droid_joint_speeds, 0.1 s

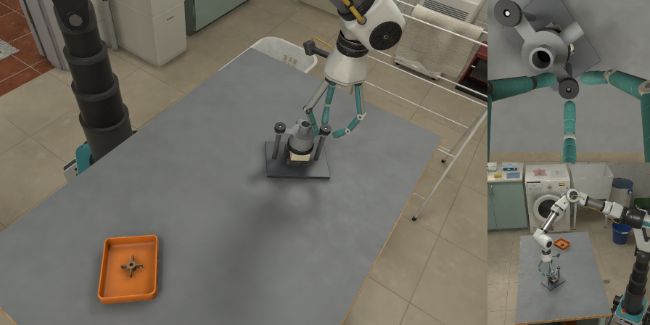R joints -38 124 -7 80 -45 52 160, 480 -567 119, 0 0 -100, 100 8 0, 35, tips 0 -24 199, 21 11 199, -20 13 200. Torso joints 428. Base. Camera 64 -1062 706, 27 59 -76, 94 -34 7

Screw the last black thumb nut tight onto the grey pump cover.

[0.27, 0.04, -0.11, 0.05, -0.01, 0.16, 0.01, 0.80, 0.000, 0.000, 0.000, 0.000, 0.000, 0.000, 0.000, 0.000, 0.000, 0.000, 0.000, 0.000, 0.00]
